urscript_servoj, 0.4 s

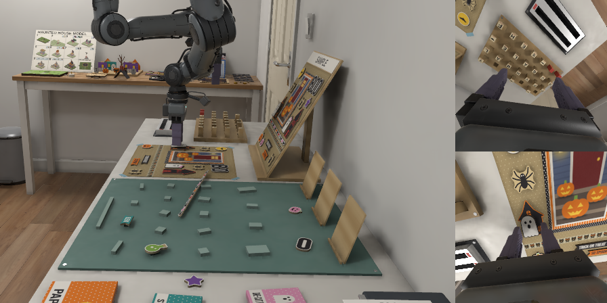R joints 22 -1 -79 65 -49 -62 -25, 228 91 829, 0 0 -100, -52 -86 0, 40. L joints 0 0 2 101 0 -101 -2, 430 259 993, 0 0 -100, 0 100 0, 94. Torso joints 738. Base. Camera -387 -1173 1214, 52 81 -29, 85 -53 4
servoj([0.3755, -0.0203, -1.3741, 1.1407, -0.8629, -1.0836, -0.4368]) # right
rq_move(147) # right
servoj([-0.0034, -0.0008, 0.0344, 1.7701, -0.0023, -1.7668, -0.0323]) # left
rq_move(0) # left
set_torso([0.738])
set_base([0.000, 0.000, 0.0000])

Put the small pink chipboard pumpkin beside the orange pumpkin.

servoj([0.3427, 0.1727, -1.2906, 1.4041, -1.0383, -1.1308, -0.3795]) # right
set_base([0.000, 0.000, -0.0001])
